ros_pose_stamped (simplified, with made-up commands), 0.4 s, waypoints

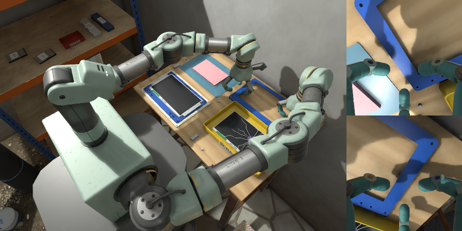R 670 -209 838, 0 2 -100, 1 -100 -2, 48, tips 0 -33 133, 27 16 133, -28 16 133. L 638 39 838, 0 -2 -100, 0 -100 2, 48, tips 0 32 132, 28 -16 132, -28 -16 133. Base. Camera 32 -373 1644, 30 49 -82, 79 -61 -8
right_pose: {position: {x: 0.6698, y: -0.2090, z: 0.8375}, orientation: {x: -1.000, y: -0.004, z: -0.001, w: 0.011}}
right_gripper: {position: 0.0484}
right_thumb: {thumb_x: 0.0000, thumb_y: -0.0325, thumb_z: 0.1327}
right_index: {index_x: 0.0273, index_y: 0.0162, index_z: 0.1326}
right_middle: {middle_x: -0.0279, middle_y: 0.0162, middle_z: 0.1328}
left_pose: {position: {x: 0.6376, y: 0.0392, z: 0.8377}, orientation: {x: 1.000, y: 0.000, z: 0.001, w: 0.009}}
left_gripper: {position: 0.0481}
left_thumb: {thumb_x: 0.0000, thumb_y: 0.0318, thumb_z: 0.1324}
left_index: {index_x: 0.0278, index_y: -0.0163, index_z: 0.1323}
left_middle: {middle_x: -0.0278, middle_y: -0.0160, middle_z: 0.1326}
base: {forward: 0.0000, left: 0.0000, turn_left: 0.000}

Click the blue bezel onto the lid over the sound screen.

right_pose: {position: {x: 0.6710, y: -0.2101, z: 0.8231}, orientation: {x: -1.000, y: -0.004, z: 0.001, w: 0.007}}
right_gripper: {position: 0.0490}
right_thumb: {thumb_x: 0.0000, thumb_y: -0.0326, thumb_z: 0.1330}
right_index: {index_x: 0.0274, index_y: 0.0163, index_z: 0.1325}
right_middle: {middle_x: -0.0279, middle_y: 0.0160, middle_z: 0.1326}
left_pose: {position: {x: 0.6374, y: 0.0387, z: 0.8223}, orientation: {x: 1.000, y: 0.004, z: 0.001, w: 0.009}}
left_thumb: {thumb_x: 0.0000, thumb_y: 0.0325, thumb_z: 0.1322}
left_index: {index_x: 0.0280, index_y: -0.0162, index_z: 0.1323}
left_middle: {middle_x: -0.0280, middle_y: -0.0164, middle_z: 0.1325}
base: {forward: -0.0001, left: 0.0000, turn_left: 0.000}
